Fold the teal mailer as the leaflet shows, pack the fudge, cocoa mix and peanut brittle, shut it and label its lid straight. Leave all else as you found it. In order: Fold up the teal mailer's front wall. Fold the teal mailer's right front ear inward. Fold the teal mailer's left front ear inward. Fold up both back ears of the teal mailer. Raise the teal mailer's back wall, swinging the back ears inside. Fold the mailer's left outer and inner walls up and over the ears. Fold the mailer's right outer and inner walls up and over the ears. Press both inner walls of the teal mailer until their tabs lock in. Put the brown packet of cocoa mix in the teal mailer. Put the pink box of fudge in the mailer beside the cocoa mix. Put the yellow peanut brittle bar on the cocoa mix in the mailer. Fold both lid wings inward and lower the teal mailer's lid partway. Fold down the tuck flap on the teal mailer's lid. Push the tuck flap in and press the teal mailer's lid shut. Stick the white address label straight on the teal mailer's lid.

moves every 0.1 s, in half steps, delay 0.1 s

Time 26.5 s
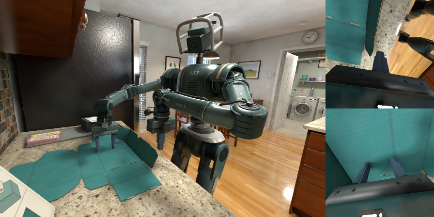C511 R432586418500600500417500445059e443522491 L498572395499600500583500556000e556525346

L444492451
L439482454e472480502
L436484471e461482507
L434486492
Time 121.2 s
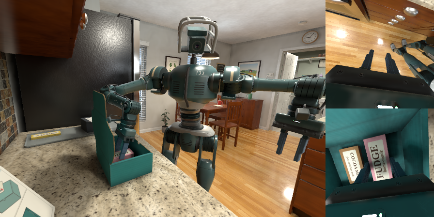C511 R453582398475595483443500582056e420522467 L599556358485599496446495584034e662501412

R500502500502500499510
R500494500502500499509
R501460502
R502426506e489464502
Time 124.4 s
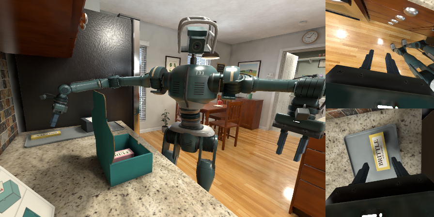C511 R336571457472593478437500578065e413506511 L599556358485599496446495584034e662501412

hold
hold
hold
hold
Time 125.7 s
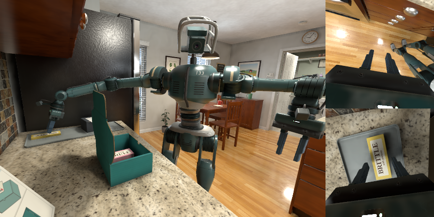C511 R333580454472593477437500578065e412510502 L599556358485599496446495584034e662501412

R496528498
R496516498
hold
hold
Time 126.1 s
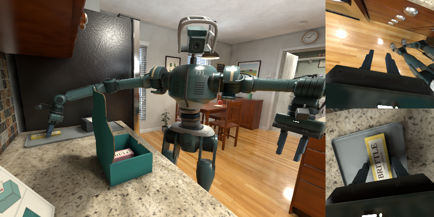C511 R333584454472593478437500578065e412512500 L599556358485599496446495584034e662501412

hold
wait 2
R501498502
hold
hold
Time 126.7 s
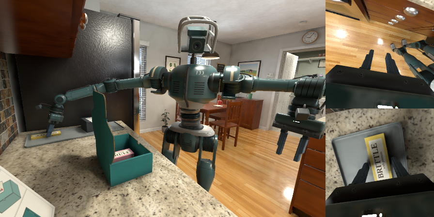C511 R333583454472593478437500578065e412512500 L599556358485599496446495584034e662501412

hold
R500500500500500500496
hold
R500500500500500500496
R500500500500500500496
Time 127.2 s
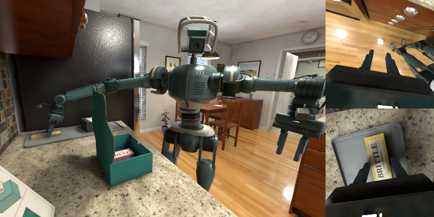C511 R333583454472593478437500578058e412512500 L599556358485599496446495584034e662501412

R500502500500500500496
R500502500500500500496
R500500500500500500496
R500498500500500500496
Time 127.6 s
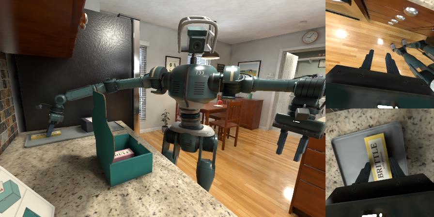C511 R333584454472593478437500578052e412512500 L599556358485599496446495584034e662501412

hold
R500500500500500500496
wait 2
R507468500
R519438499500502500500
R538428498
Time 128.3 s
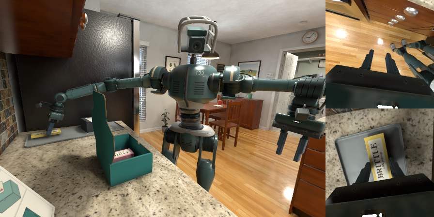C511 R334579454472593478438500578052e412510502 L599556358485599496446495584034e662501412

R556432493500502500500
R573438489500504500500
R586446487499504498500
R595458490499504498500
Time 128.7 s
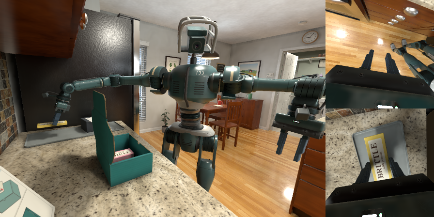C511 R350563452471593479440500580052e415502520 L599556358485599496446495584034e662501412

R602470493
R605480494499502498500
R608486494501502497500
R610488495501502497500
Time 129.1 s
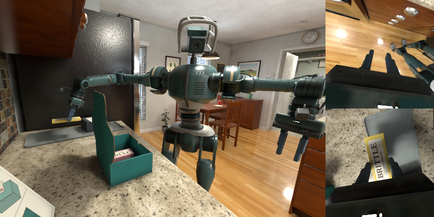C511 R372558450470593479442500581052e420499530 L599556358485599496446495584034e662501412

R609488496e512500528
R609488496500502500500e513500523
R608488494
R607490490501502497500
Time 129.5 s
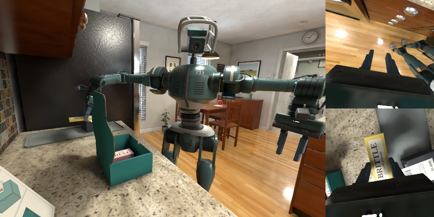C511 R396555450469593479443499582052e423498535 L599556358485599496446495584034e662501412

R607492482
R604496475
R602498464
R600498458
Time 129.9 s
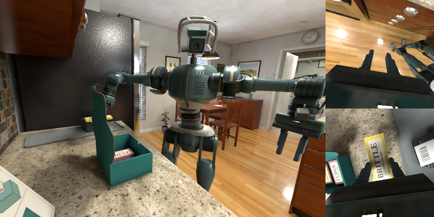C511 R419553444470593480444500583052e419499529 L599556358485599496446495584034e662501412

R595498454
R585502444
R576504431e475524369
R568504419e486522364
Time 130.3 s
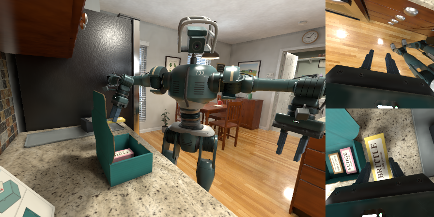C511 R438554431470593480444500583052e412505504 L599556358485599496446495584034e662501412

R561504412e499520367
R558508412e512518373
R556506413e522516383
R553506415e528514396
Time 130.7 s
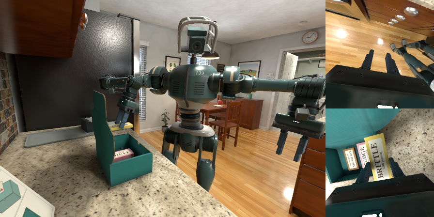C511 R452555412470593481444499583052e414509476 L599556358485599496446495584034e662501412

R548508418e535510406
R542510420e535510420
R539508422e538506428
R537510423e540506434
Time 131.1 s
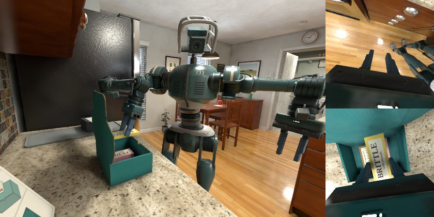C511 R460557396470594481444499583052e420510460 L599556358485599496446495584034e662501412

R533510429e540504441
R521506456
R505500487
hold
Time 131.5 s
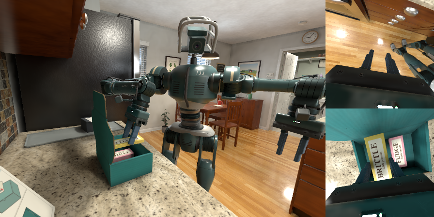C511 R466559384470593480444499583052e429511448 L599556358485599496446495584034e662501412

hold
R495520496
R491544494500502500500
R491558494
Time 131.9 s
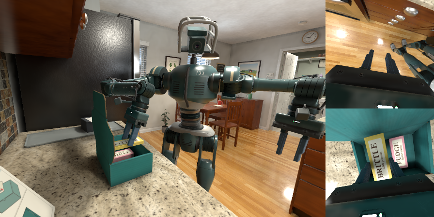C511 R465563383470593480444499583052e429514448 L599556358485599496446495584034e662501412

R495562496
R499558498
R500548500
R500542500
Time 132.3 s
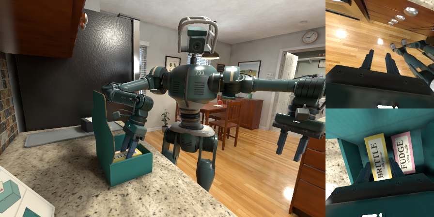C511 R464575383470593480444499583052e429519449 L599556358485599496446495584034e662501412

R500534500e501508502
R501518502
hold
hold
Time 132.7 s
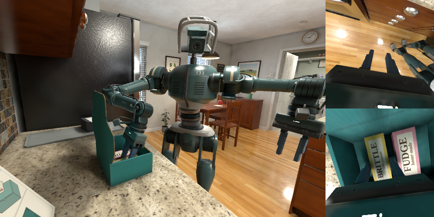C511 R464580383470593480444500583052e430521449 L599556358485599496446495584034e662501412

R500502500499500498510 L479492488499512503500
R500498500 L460484477498524508500
R501468502500498500500 L452482472498528508500
R505436507502494499500 L452482472498528508500
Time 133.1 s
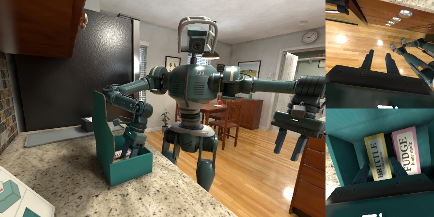C511 R465578383471593480444500583062e429520449 L592553354480598498459494591034e658504406

R509418513504486495500 L455482473497528509500
R510414518507478493500 L455482473497528509500
R506424523507468493500 L452482472498528508500
R499440527504458492500 L452482472498528508500
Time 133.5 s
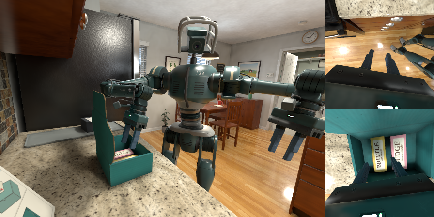C511 R467560387479595479430500572062e425512452 L581549348473596502480493598034e651509397

R492458530503452493500e467472547 L455482473496528508500
R487468531503448493500 L455482473496528508500
R485472532503446493500 L454482471498526508500
R485472532501446494500 L454482471498526508500
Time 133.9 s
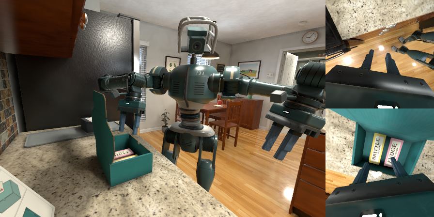C511 R464552394493597475408504540062e418508464 L571545341468595506502494600034e642511389

R485472532501446494500 L455482473497528509500
R485472532501446494500 L453482474497528509500
R485472532503444493500 L453482474498528508500e450494469
R484472530503444493500 L454482471497528507500
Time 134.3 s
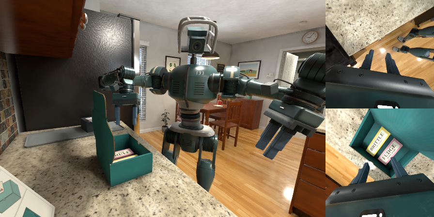C511 R461545401509597476400508498062e414506475 L561541335464592512524497597034e631512381

R484472530501446494500 L455482473496526508500
R486476529501450494500 L457484476497524509500
R492484517501470497500 L474490484499516506500
R497496507502490499500 L491498494
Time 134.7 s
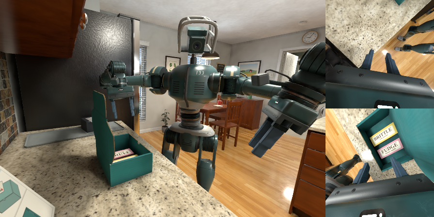C511 R458540407520596481407512465062e413504482 L552537331461591518541500591034e620510376

hold
R500500500
B500500499
B500502492
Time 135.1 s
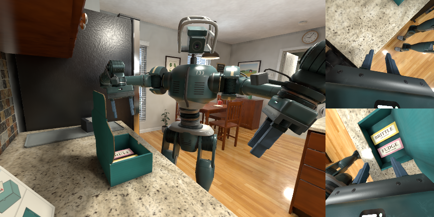C511 R458540407520596482407513465062e413504482 L552538330461591517541500591034e620510376

B500506480
B500511466
B499515454
B499518444
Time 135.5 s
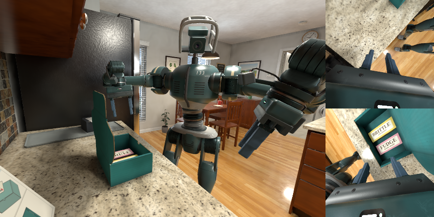C511 R455540414518596480404513474062e417504493 L541538329463591521550500587034e613510368

B500521436
B500522431
B500523428
B500522429
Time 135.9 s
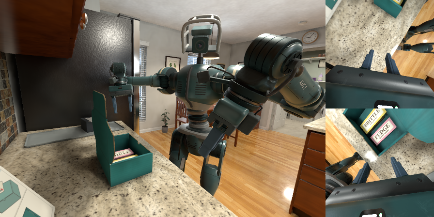C511 R451540430514596476401513494062e431504516 L518538329468591528567500575034e596510352

B500521433
B500519440
B500516449
B499512460
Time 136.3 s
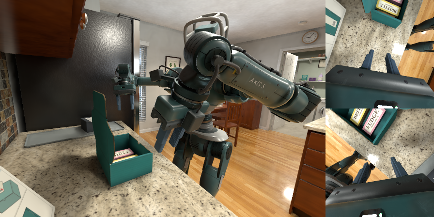C511 R451540445509596474402513513062e446504533 L497538333474591534579500561034e578510341

B499508473
B500504487
hold
hold
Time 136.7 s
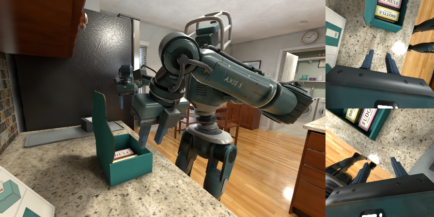C511 R451540450508596474402513518062e451504537 L492538335476591535583500556034e573510339

hold
hold
hold
R474498484496484501474 L476500504
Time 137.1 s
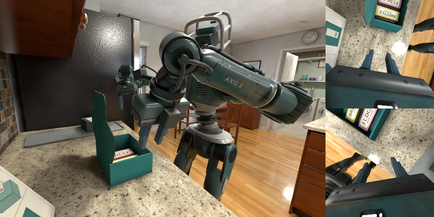C511 R451540449508596474402513518062e451504537 L492538335476591535582500557034e573510339

R448494470491470501500 L452498508
R437494465491464501500 L441498509
R440492466492464503500 L442498511
R442492465491464504500 L445498511500500500500
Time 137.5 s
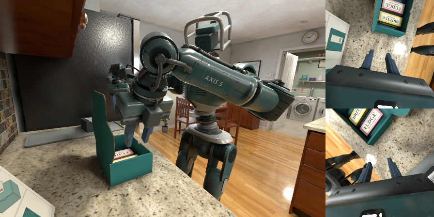C511 R440539443513595471401512495039e449505532 L482537337476591535582500557034e565509341

R440492466491464504500 L449500513
R439494464489466502500 L454500517500500500500
R441494460489466502500 L461502517
R446494450489466505500 L469504519
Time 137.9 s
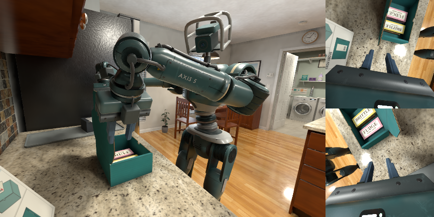C511 R425537434521592468407509465036e446506517 L470537341477591536583499556034e551507347

R450498437490468507500 L478508520
R462504431492474506500e502486414 L483510521
R480508431492480506500 L486510519
R496510442493488505500 L488508518
